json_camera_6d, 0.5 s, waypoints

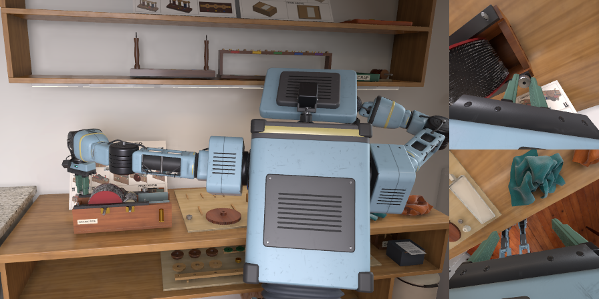R 486 29 1505, -2 97 24, 99 5 -9, 110. L -562 163 1498, -3 97 24, -87 -14 47, 23. Base. Camera 654, 2 -97 -24
{"right": {"position": [0.486, 0.029, 1.505], "rotation": [0.098, -0.234, 0.967, 0.995, 0.046, -0.090], "gripper": 0.110}, "left": {"position": [-0.562, 0.163, 1.498], "rotation": [-0.488, 0.192, -0.852, -0.872, -0.142, 0.468], "gripper": 0.023}, "base": [0.000, 0.000, 0.000]}

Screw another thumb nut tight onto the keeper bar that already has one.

{"right": {"position": [0.486, 0.029, 1.505], "rotation": [0.098, -0.234, 0.967, 0.995, 0.046, -0.090], "gripper": 0.110}, "left": {"position": [-0.561, 0.163, 1.498], "rotation": [-0.999, -0.040, 0.028, 0.036, -0.229, 0.973], "gripper": 0.013}, "base": [0.000, 0.000, 0.000]}
